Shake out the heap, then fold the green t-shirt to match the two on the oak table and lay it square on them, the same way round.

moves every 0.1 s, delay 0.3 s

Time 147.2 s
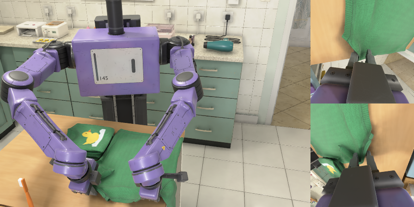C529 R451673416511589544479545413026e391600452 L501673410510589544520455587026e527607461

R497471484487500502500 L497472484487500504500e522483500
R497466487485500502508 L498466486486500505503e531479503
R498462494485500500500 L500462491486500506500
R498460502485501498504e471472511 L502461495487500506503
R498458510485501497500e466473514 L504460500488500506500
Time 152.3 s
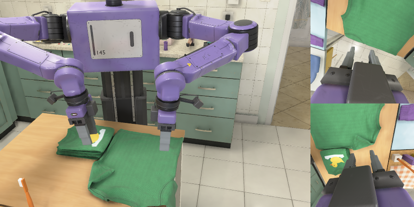C529 R450636431514599499493500400045e367558462 L507637426494600500501500600045e572570480

R506514503500483503500e511510493 L491511551501476498500
R506514503500483504500e511511493 L489511549501476498500
R506514503500484504500 L487512547501476498500
R507514502500484504500 L485512545501476497500
R507514502499484503500 L482512543501476498500e491501491
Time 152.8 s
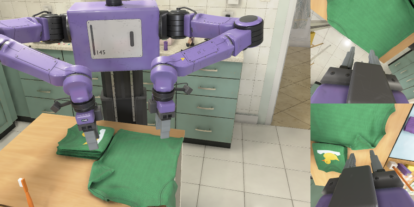C529 R452642432509600501515499401045e371560459 L505641447497600499469500595045e578568486

R507514502499483502500 L479513542501477499500
R506514503499483501500 L476514542501476500500
R506514503499484501497 L473514542501476500500
R507514503499484501500 L469515542500476500500e474502475
R506514503499484502500 L467516542500476500500e468505472
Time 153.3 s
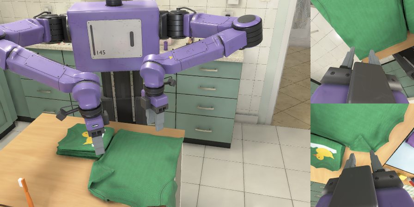C529 R455647433504600502537500407045e376564456 L499646464500600500441501581045e577567485

R506514502499484501500 L463516542500476501500e460509470
R506514502499483501500 L461517542500476501497
R507514502499483501500 L458517541501476501500
R507514503499484501500 L456518540500476501500e439513470
R506514503499485501500e508511497 L456517537500478501500e438516475
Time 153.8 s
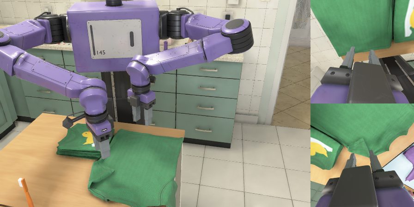C529 R457653434502600501556500417042e380568455 L486652480501600500418501558045e566569475

R505512503499487501500e507511498 L459516532500480500500e443516480
R504510502499489501500 L466513526500484501500
R503507502499492501500 L473510519500488501500
R502504501 L483506512500492501500
R501502501500497500500
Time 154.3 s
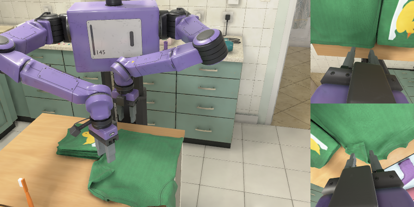C529 R459658435500600500572500431042e383572454 L470659494501600500405501531042e544573464

R501501500
hold
R500500500500500500500
hold
R500500500
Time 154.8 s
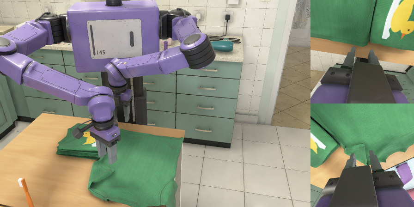C529 R460659435500600500576500435042e384573453 L464661498500600500403500523042e534576462

R500503499 L500503500
R500507499 L500507499
R499514498 L499514499
R499519498 L498519499e497516501
R499522497 L497523499
R499524497500500500497 L497524499
R499524497e502518501 L497525498
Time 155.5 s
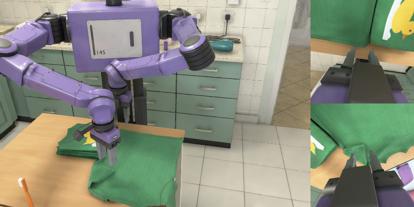C529 R460662435500600500576500435042e385574453 L464663498500600500403500523042e533577462

R499524498e503518501 L497524499
R499521498e502514501 L498521499
R499516498 L499517500
R499510498 L499510500
hold
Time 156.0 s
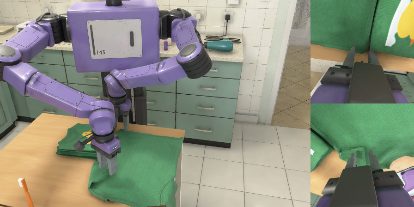C529 R460670434500600500576500435039e386580453 L463672497500600500403500523042e532584462

hold
L500501499
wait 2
R500500501500500500492 L501501499500500500490
R499500501500500500484 L502500499500500500482
L503500499
